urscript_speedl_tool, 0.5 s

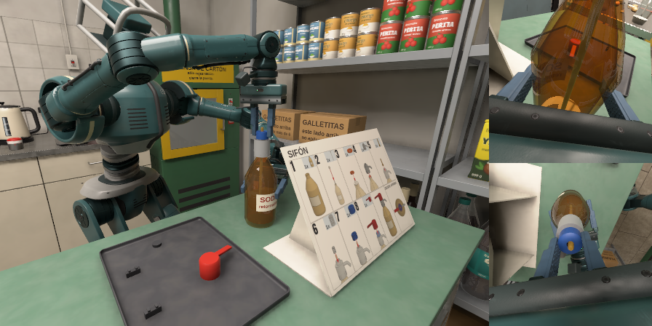R 49 113 659, 0 100 0, -90 0 44, 32. L 47 284 654, -40 25 -88, -91 1 41, 92. Base. Camera 382, 0 29 96, 100 -1 0

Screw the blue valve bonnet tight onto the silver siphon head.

speedl(in_tool([0.000, -0.001, 0.001, 0.01, 0.00, 2.08]), a=5) # right
rq_move(252) # right
speedl(in_tool([0.000, 0.000, 0.000, 0.00, 0.00, 0.00]), a=5) # left
rq_move(64) # left
set_base([0.000, 0.000, 0.000])
